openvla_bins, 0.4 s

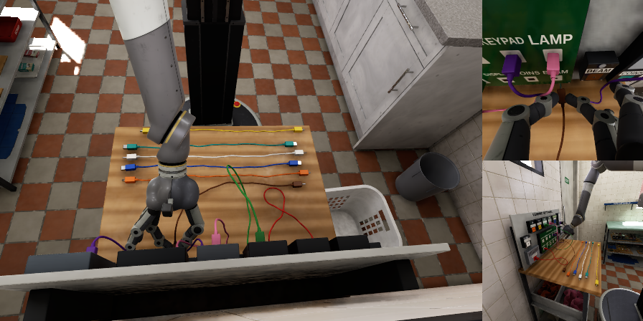R -157 195 650, -6 95 32, -100 -3 -7, 11, tips 0 -19 176, 30 94 176, 0 15 178, -30 94 177. Camera 1565, 11 -47 -88

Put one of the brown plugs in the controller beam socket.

137 132 127 126 136 142 1 128 129 127 128 129 128 128 125 127 128 128 128
